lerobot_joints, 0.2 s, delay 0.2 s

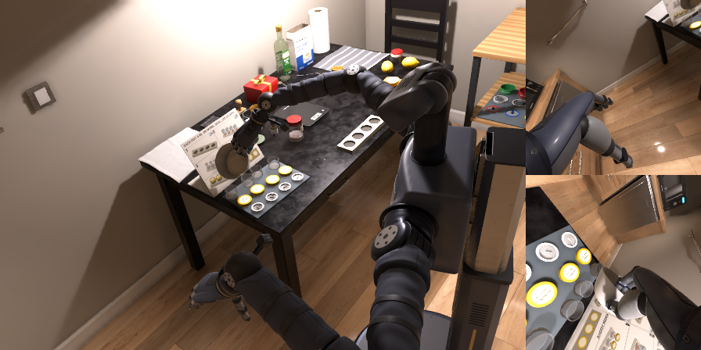R joints 102 43 -117 64 122 -41 -69, 711 -320 903, 36 -26 -90, 38 92 -12, 0, tips 16 41 124, 19 56 125, 5 51 125, -12 52 122, -28 60 109. L joints 48 99 -32 122 93 -65 19, 431 400 1028, 0 0 -100, -99 17 0, 96, tips 15 12 123, 21 -106 124, 4 -106 125, -13 -107 122, -28 -104 102. Torso joints 619. Base. Camera -2 895 1875, 38 -69 -61, -92 -37 -15
{"right_j1.pos": 101.8, "right_j2.pos": 43.4, "right_j3.pos": -117.3, "right_j4.pos": 64.2, "right_j5.pos": 122.1, "right_j6.pos": -41.1, "right_j7.pos": -69.2, "right_grip.pos": 0, "right_thumb_x.pos": 15.7, "right_thumb_y.pos": 40.8, "right_thumb_z.pos": 123.7, "right_index_x.pos": 19.4, "right_index_y.pos": 56.1, "right_index_z.pos": 125.0, "right_middle_x.pos": 5.3, "right_middle_y.pos": 51.0, "right_middle_z.pos": 125.3, "right_ring_x.pos": -12.4, "right_ring_y.pos": 51.8, "right_ring_z.pos": 121.6, "right_little_x.pos": -27.7, "right_little_y.pos": 60.1, "right_little_z.pos": 108.6, "left_j1.pos": 47.9, "left_j2.pos": 99.2, "left_j3.pos": -31.6, "left_j4.pos": 121.6, "left_j5.pos": 92.9, "left_j6.pos": -65.3, "left_j7.pos": 18.6, "left_grip.pos": 100, "left_thumb_x.pos": 15.1, "left_thumb_y.pos": 12.0, "left_thumb_z.pos": 123.1, "left_index_x.pos": 21.1, "left_index_y.pos": -105.7, "left_index_z.pos": 124.2, "left_middle_x.pos": 4.0, "left_middle_y.pos": -106.2, "left_middle_z.pos": 125.3, "left_ring_x.pos": -12.5, "left_ring_y.pos": -106.9, "left_ring_z.pos": 121.6, "left_little_x.pos": -28.1, "left_little_y.pos": -104.4, "left_little_z.pos": 102.2, "t1.pos": 619.4, "forward.pos": 0.0, "left.pos": 0.0, "turn_left.pos": 0.0}

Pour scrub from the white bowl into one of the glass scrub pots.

{"right_j1.pos": 101.3, "right_j2.pos": 38.7, "right_j3.pos": -118.2, "right_j4.pos": 59.1, "right_j5.pos": 123.9, "right_j6.pos": -42.8, "right_j7.pos": -72.8, "right_grip.pos": 0, "right_thumb_x.pos": 14.3, "right_thumb_y.pos": 66.8, "right_thumb_z.pos": 111.6, "right_index_x.pos": 19.7, "right_index_y.pos": 41.0, "right_index_z.pos": 118.7, "right_middle_x.pos": 5.0, "right_middle_y.pos": 42.1, "right_middle_z.pos": 120.4, "right_ring_x.pos": -11.9, "right_ring_y.pos": 48.5, "right_ring_z.pos": 120.2, "right_little_x.pos": -26.7, "right_little_y.pos": 59.1, "right_little_z.pos": 108.6, "left_j1.pos": 47.9, "left_j2.pos": 99.4, "left_j3.pos": -31.8, "left_j4.pos": 121.6, "left_j5.pos": 93.0, "left_j6.pos": -65.1, "left_j7.pos": 18.5, "left_grip.pos": 100, "left_thumb_x.pos": 15.1, "left_thumb_y.pos": 12.0, "left_thumb_z.pos": 123.1, "left_index_x.pos": 21.1, "left_index_y.pos": -105.7, "left_index_z.pos": 124.2, "left_middle_x.pos": 4.0, "left_middle_y.pos": -106.2, "left_middle_z.pos": 125.3, "left_ring_x.pos": -12.5, "left_ring_y.pos": -106.9, "left_ring_z.pos": 121.5, "left_little_x.pos": -28.1, "left_little_y.pos": -104.4, "left_little_z.pos": 102.2, "t1.pos": 619.9, "forward.pos": 0.0, "left.pos": 0.0, "turn_left.pos": 0.0}
